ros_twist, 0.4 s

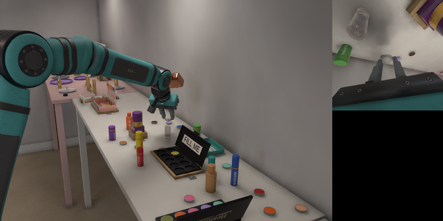R 919 237 84, 47 25 -84, -46 89 0, 29. Camera 79 -654 492, 65 70 -30, 73 -68 0

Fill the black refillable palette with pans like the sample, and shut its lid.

twist: {linear: {x: -0.139, y: -0.160, z: 0.058}, angular: {x: 0.00, y: 0.00, z: -0.09}}
gripper: {position: 0.027}
